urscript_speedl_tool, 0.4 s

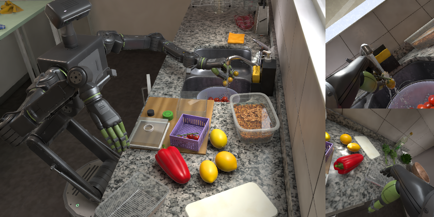R -211 673 811, 0 100 0, 68 0 -73, 96, tips 15 -12 123, 21 106 124, 4 106 125, -13 107 122, -28 104 102. L 259 824 1390, 67 67 -32, -60 74 29, 5, tips 15 -31 124, 16 -58 126, 7 -45 65, -10 -42 58, -22 -41 53. Base. Camera 859, -5 58 82, 100 8 0

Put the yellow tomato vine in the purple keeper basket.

speedl(in_tool([0.000, 0.000, 0.000, 0.00, 0.00, 0.00]), a=5) # right
rq_move(0) # right
set_thumb([0.000, 0.000, 0.000]) # right
set_index([0.000, 0.000, 0.000]) # right
set_middle([0.000, 0.000, 0.000]) # right
set_ring([0.000, 0.000, 0.000]) # right
set_little([0.000, 0.000, 0.000]) # right
speedl(in_tool([0.000, 0.001, 0.001, 0.00, 0.00, 0.00]), a=5) # left
rq_move(255) # left
set_thumb([0.000, 0.000, 0.000]) # left
set_index([0.000, 0.000, 0.000]) # left
set_middle([0.000, 0.000, 0.000]) # left
set_ring([0.000, 0.000, 0.000]) # left
set_little([0.000, 0.000, 0.000]) # left
set_base([0.000, 0.000, 0.000])
